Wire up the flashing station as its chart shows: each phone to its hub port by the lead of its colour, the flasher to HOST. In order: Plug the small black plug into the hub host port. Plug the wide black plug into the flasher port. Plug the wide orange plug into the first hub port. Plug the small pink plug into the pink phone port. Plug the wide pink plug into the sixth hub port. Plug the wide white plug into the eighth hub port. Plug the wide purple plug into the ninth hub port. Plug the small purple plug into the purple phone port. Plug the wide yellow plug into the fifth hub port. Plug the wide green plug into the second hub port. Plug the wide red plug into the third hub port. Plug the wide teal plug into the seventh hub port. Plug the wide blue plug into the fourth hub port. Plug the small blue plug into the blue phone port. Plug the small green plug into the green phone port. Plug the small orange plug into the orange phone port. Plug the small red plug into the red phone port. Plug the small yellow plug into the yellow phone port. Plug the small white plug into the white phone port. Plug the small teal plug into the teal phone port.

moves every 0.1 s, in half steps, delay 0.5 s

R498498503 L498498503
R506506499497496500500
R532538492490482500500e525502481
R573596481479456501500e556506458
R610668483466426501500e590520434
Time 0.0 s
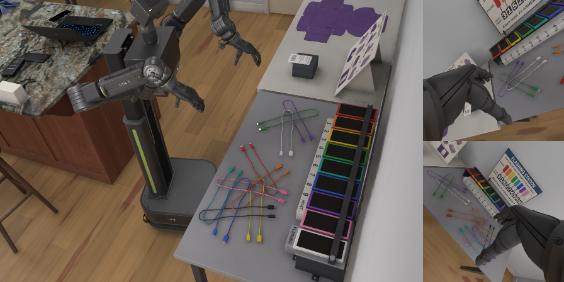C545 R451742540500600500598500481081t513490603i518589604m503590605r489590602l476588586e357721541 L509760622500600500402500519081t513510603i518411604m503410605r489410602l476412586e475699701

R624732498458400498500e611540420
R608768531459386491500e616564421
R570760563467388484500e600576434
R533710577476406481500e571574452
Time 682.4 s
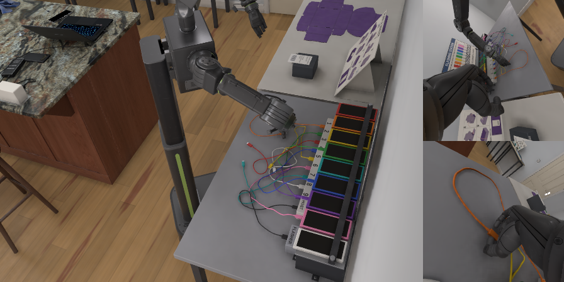C545 R544840591513599502487500599013t514521590i514557592m505537562r492534555l482533550e528742519 L528761678535594501496500600015t514480591i514441592m506463562r492466556l483467550e455721744

Rt500502500i500497500
Rt501505497i501495497m500500499
Rt502515491i503487491m500500497r500500498l500500498
Rt504523485i505480484
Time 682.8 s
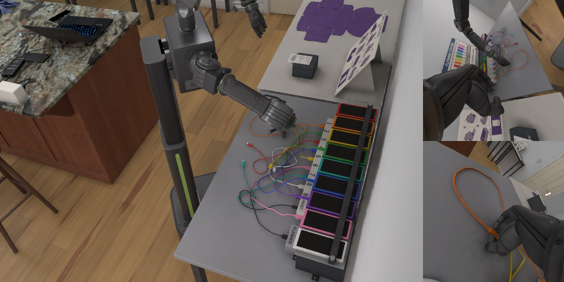C545 R544840591514599502486500599005t514526590i515551591m505537562r492534555l482533550e528742519 L528761678535594501496500600015t514480591i514441592m506463562r492466556l483467550e455721744

Rt503523484i505479483m500500497r500500498
Rt504525483i506477482m500500497r500500498l501500498
Rr500500498
Rm500500497r500500498l501500498
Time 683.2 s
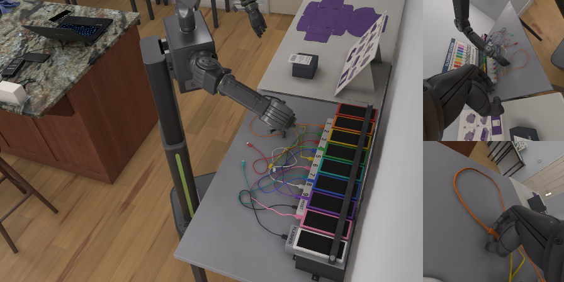C545 R544840590514599502486500599003t514527590i515549591m505537562r492534555l482533550e528742518 L528761678535594501496500600015t514480591i514441592m506463562r492466556l483467550e455721744

Rr500500498l500500498
hold
Ri506477481m500500498r500500498l500500498
hold
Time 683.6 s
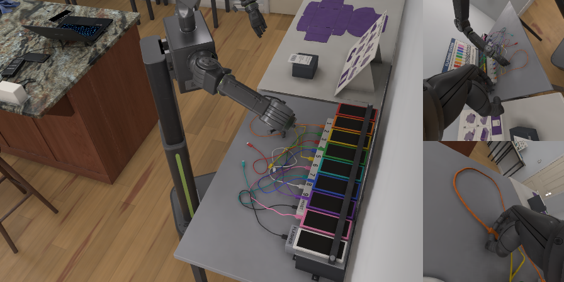C545 R544840590514599502486500599002t515528590i515549591m505537558r492534552l483533547e528742518 L528761678535594501496500600015t514480591i514441592m506463562r492466556l483467550e455721744

hold
R499482502m500501498r500501498l500501499e488500486
R502460501501502498500e481492475
R514438501501508498500e481478470
R526426500501514496500
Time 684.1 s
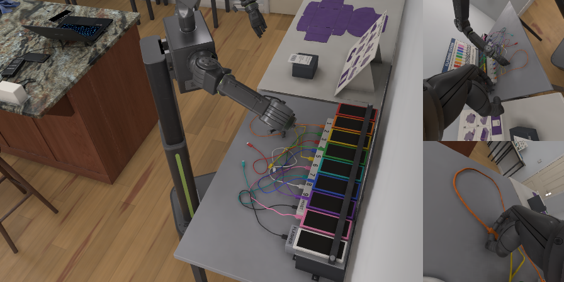C545 R544840590514599502486500599002t515528591i515549592m506537554r492534549l482533544e528742518 L528761678535594501496500600015t514480591i514441592m506463562r492466556l483467550e455721744

R530432501501516496500
R530446501501514496500r499501499l500501500
R528458499501514496500
R532460498501514496500
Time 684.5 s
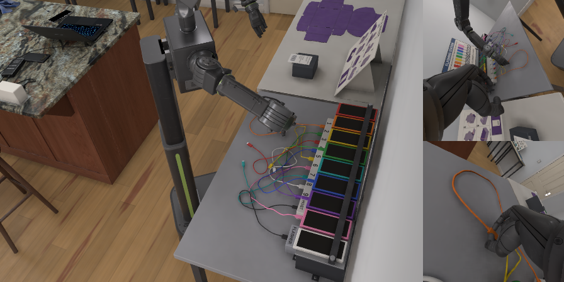C545 R544835590514599502487500599003t516528591i515548592m505538553r492535548l482534543e525741515 L529761678534594501496500600015t514480591i514441592m506463562r492466556l483467550e455721744

R548452494499518494500
R564448489501524493500
R571452487499524492500
R567462486501524493500
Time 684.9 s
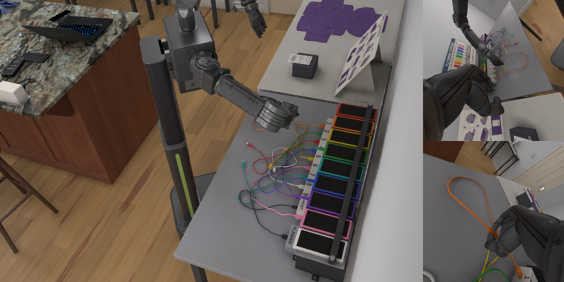C545 R550825590517599501496500600003t516528591i515548592m505538553r491536547l482535543e524737512 L528761678535594501496500600015t514480591i514441592m506463562r492466556l483467550e455721744

R554476486499518494500
R544484489498514496500
R547488486498512496500
R558488482499514494500
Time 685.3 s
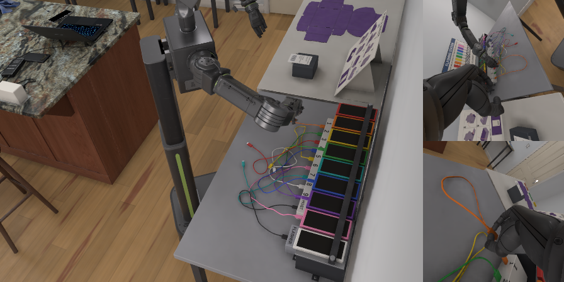C545 R559817589520598499508500600003t516528591i515548592m505538553r491536547l482535543e522735510 L528761678535594501496500600015t514480591i514441592m506463562r492466556l483467550e455721744

R566488478499514494500
R567492476501514496500
R560498476
R555504475500506497500e516500518
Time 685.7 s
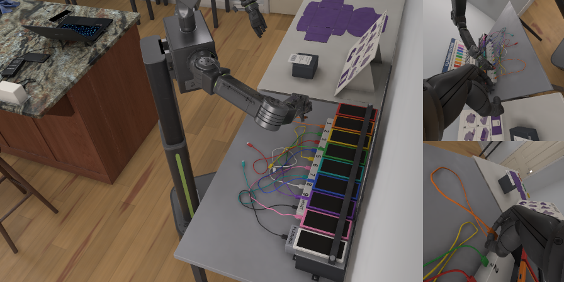C545 R568814587522597496517500599003t516528591i515548592m505538553r491536547l482535543e523734511 L529761678535594501496500600015t514480591i514441592m506463562r492466556l483467550e455721744

R549506477
R542506479t502525481i506477480
R528506484
hold
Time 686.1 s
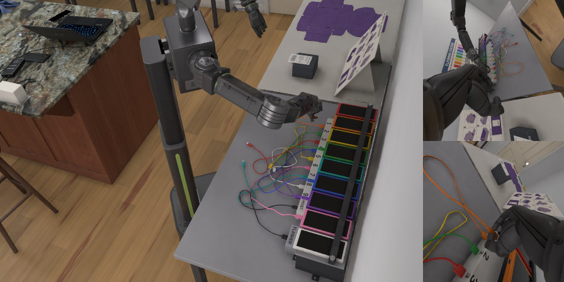C545 R579813583524597494524500597003t516528591i515548592m505538553r491536547l482535543e525733513 L529761678535594501496500600015t514480591i514441592m506463562r492466556l483467550e455721744

hold
hold
hold
R504498498498498499500
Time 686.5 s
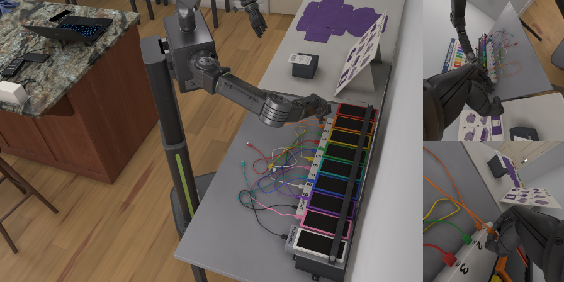C545 R587814580524597494525500597003t516528591i515548592m505538553r491536547l482535543e526734515 L529761678535594501496500600015t514480591i514441592m506463562r492466556l483467550e455721744

R508500496496496499500
R514500496
R515500494496496499500
R516498492495496496500
R516498492
R512500494497498498500
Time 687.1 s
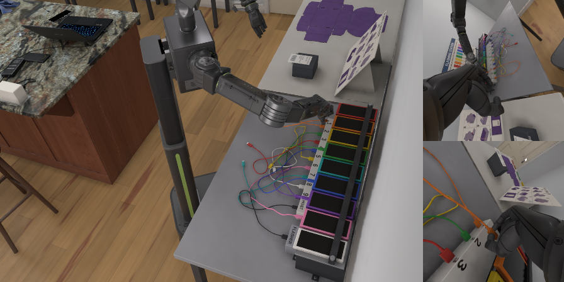C545 R588814579525597493525500597003t516528591i515549592m505538553r491536547l482535543e527735515 L528761678535594501496500600015t514480591i514441592m506463562r492466556l483467550e455721744

R508500496
R504500495
R504500495
R503502492500502503500
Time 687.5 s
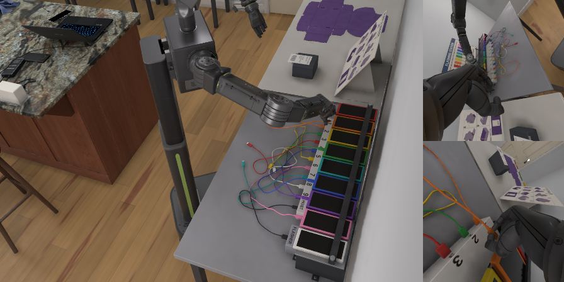C545 R591815578526596492523503597003t516528591i515549592m505538553r491536547l482535543e528735516 L529761678535594501496500600015t514480591i514441592m506463562r492466556l483467550e455721744

R505502491502504504500
R505502491501508508500
R503498492499512514500
R505494497491514521500t501524482
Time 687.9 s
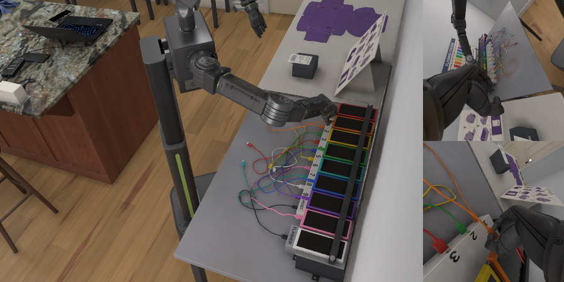C545 R592815578526596491522503598003t516528591i515549592m505538553r491536547l482535543e528736517 L528761678535594501496500600015t514480591i514441592m506463562r492466556l483467550e455721744

R508492499485516526500
R510490500486510522500
R510490500494502511500
R511496499511494499500
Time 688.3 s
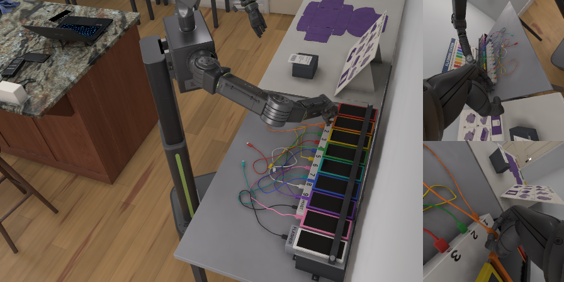C545 R592815577523597490524504597002t515529590i516549592m505538553r491536547l482535543e528736518 L528761678535594501496500600015t514480591i514441592m506463562r492466556l483467550e455721744

R512502494525494491500
R512504491529504489500
R512502494523512490500e484514482
R511496496504510498500e503492500
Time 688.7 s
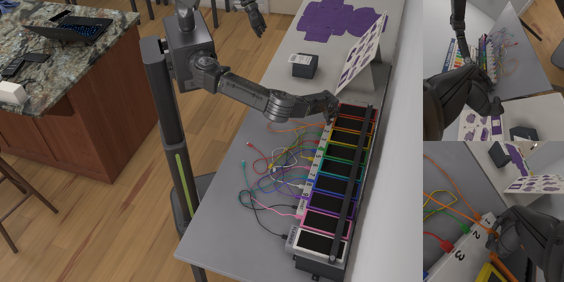C545 R592815577509598483529514595002t515528591i516549592m505538552r491536547l482535543e532735522 L528761678535594501496500600015t514480591i514441592m506463562r492466556l483467550e455721744

R511492496486502504500e518478516
R512494494489500504500
R512496494497502500500
R511498493504502498500
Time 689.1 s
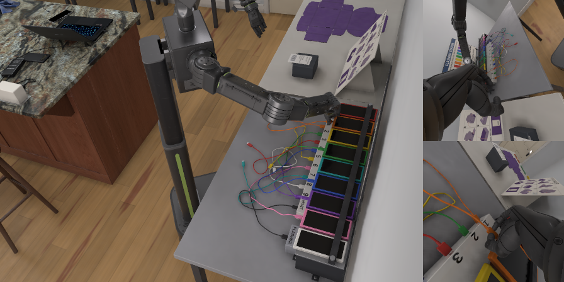C545 R593815577513599494528502596002t516529591i515548592m505538552r491536547l482535543e529738519 L528761678535594501496500600015t514480591i514441592m506463562r492466556l483467550e455721744

hold
hold
hold
hold
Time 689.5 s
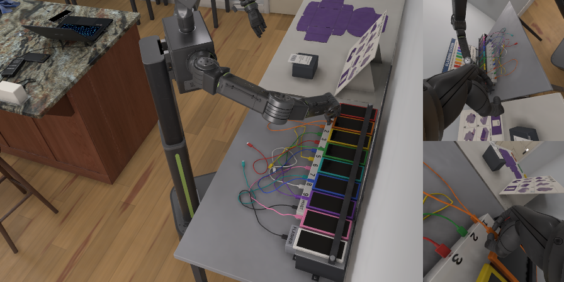C545 R593815577511599491531505595002t517528591i515548592m505538552r491536547l482535543e530736520 L528761678535594501496500600015t514480591i514441592m506463562r492466556l483467550e455722744

hold
hold
hold
hold
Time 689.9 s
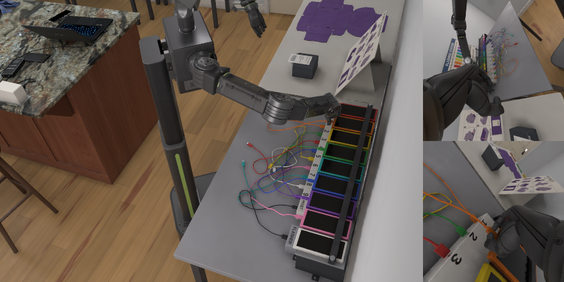C545 R594815577512599492531503595002t517528591i515548592m505538552r491536547l482535543e530737520 L528761678535594501496500600015t514480591i514441592m506463562r492466556l483467550e455722744

R507496495496502502500
R507494495489502504500
R507492498484500508500
R508492496481500508500
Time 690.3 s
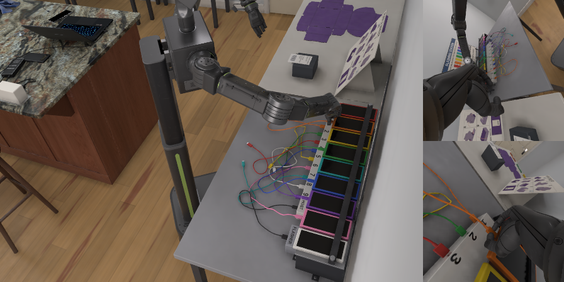C545 R594814577512599492531503595002t517528591i515548592m505538552r491536547l482535543e530737520 L528761678535594501496500600015t514480591i514441592m506463562r492466556l483467550e455722744

hold
R505494497496502499500
R504500495520500490500
R505504494539500482500
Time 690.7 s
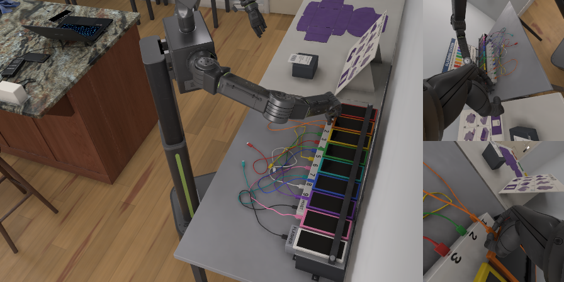C545 R594814577510599488531508595002t517528591i515548592m505538552r491536547l482535543e531735521 L528761678535594501496500600015t514480591i514441592m506463562r492466556l483467550e455722744

R505504491538500484500
R506502492
R507500495505502497500t499524482i506476479
R508496496494502501500
